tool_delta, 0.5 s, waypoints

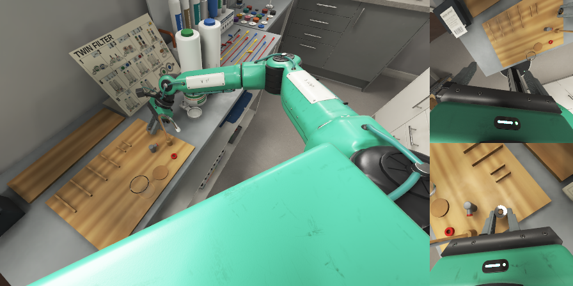R -262 539 423, -52 77 -37, -58 0 81, 26. L -419 201 115, 0 100 0, 90 0 43, 110. Base. Head -25 57. Camera 585, 0 84 55, 100 0 0

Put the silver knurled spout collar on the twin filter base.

R531513409450499560475 L499501500 B500500500 E500500
